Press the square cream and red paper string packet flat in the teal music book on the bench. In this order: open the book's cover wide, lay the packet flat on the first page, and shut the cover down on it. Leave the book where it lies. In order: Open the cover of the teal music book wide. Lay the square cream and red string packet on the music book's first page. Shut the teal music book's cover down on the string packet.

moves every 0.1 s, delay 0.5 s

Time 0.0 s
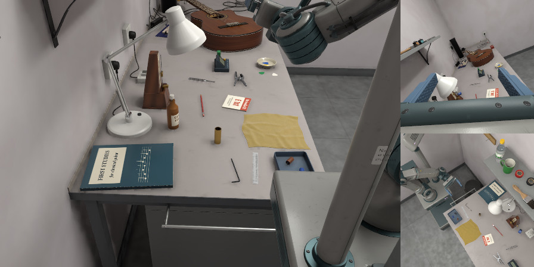C536 R542559452496507600594534501110e619508385

hold
R488505507498497497500
R469512518495491493500
R456519525493487491500
R454525524491486490500
R457528520489486491500
R459531516488486492500
R461534513487486492500
R463536511487486492500
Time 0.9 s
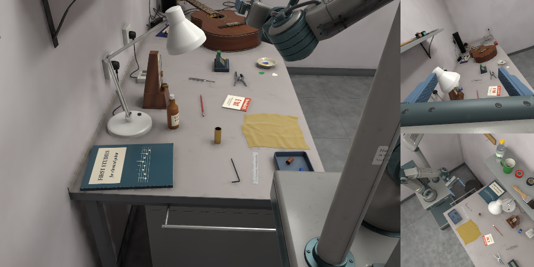C536 R534562456489512599596529507110e615508384

R465538509486487493500
R467539507486487494500
R469541505486487494500
R471543503486487493500e458509502
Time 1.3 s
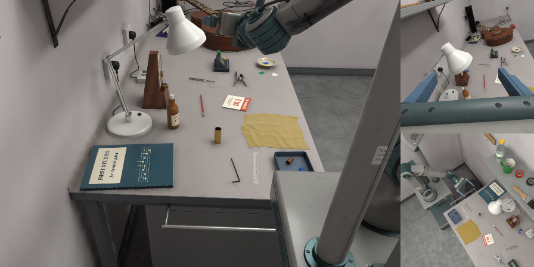C536 R516574464474528592596519522110e600506383

R472544503485488493500
R473545502486488494500
R475547502486487494500
R478549502486487494500
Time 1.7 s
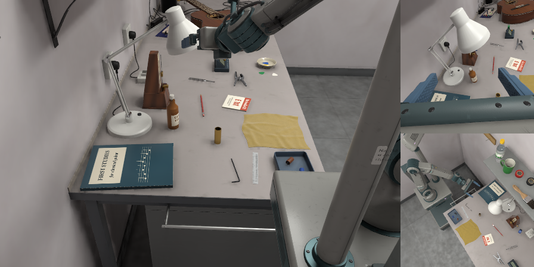C536 R502590468462548579592514535110e585508382

R479549502487487494500
R480548502489486495500
R481548503490485496500
R482550506491484497500
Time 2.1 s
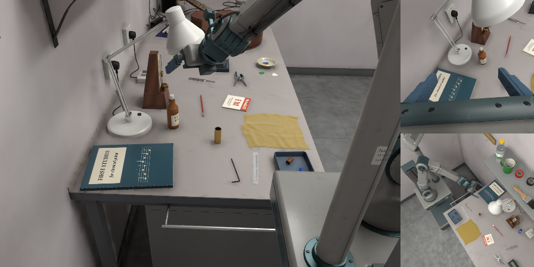C536 R490611469455568558586514549110e564514388

R484550507492483499500
R486546509494482502500
R490538512495482505500
R493531513496482508500
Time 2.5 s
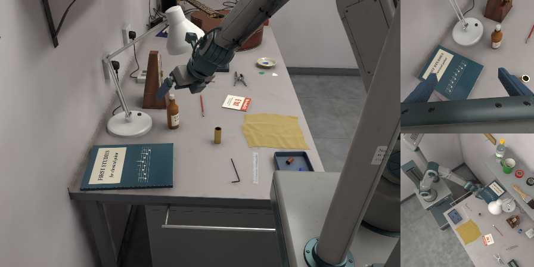C536 R483630470453579539578516561110e559519402

R494525513496482510500
R496519513495484511500
R497514513495485512500
R498511512494485512500
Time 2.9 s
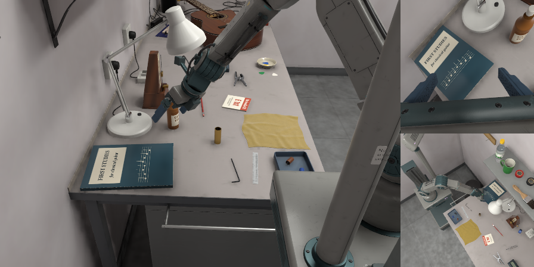C536 R477650472447583519562523575110e558533429

R499509513494485512500
R500506512493486512500e509536519
R501504512492487512500e504533514
R501502511492487512500
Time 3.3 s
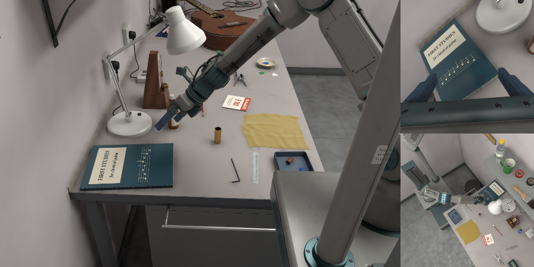C536 R475660477434575499539535585110e570550453

R502502509493489510500
R502501505496494505500
hold
R499499499
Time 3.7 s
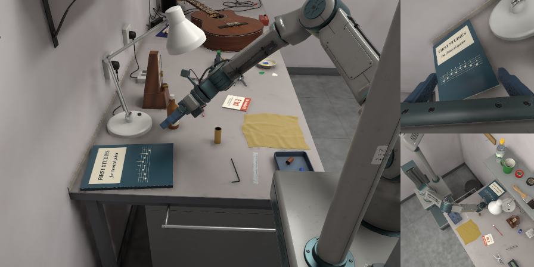C536 R474663482425562478514548587110e578567464

hold
R496506499
R489518495499500500500e485514500
R482529492e475521498
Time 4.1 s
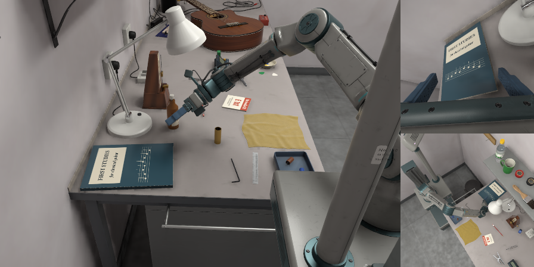C536 R475664485423552464498555583110e578578467

R478533491499499500500e475526497
R482529491
R489522492
R495514493
